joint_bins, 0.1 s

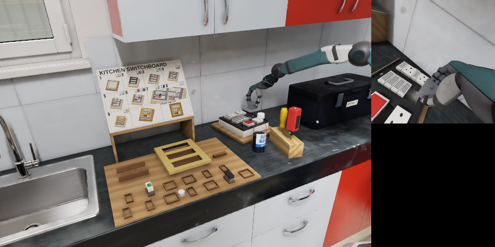R joints 21 64 50 26 17, 807 -255 148, 13 14 -98, 83 -56 3, 40, tips 16 18 125, 21 73 125, 4 73 126. Torso joints 698. Base. Camera 539 1091 652, 43 -80 -42, -89 -44 -6

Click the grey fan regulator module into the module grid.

127 130 126 128 127 67 128 128 128 128 128 128 128 128 128 128 128 128 128
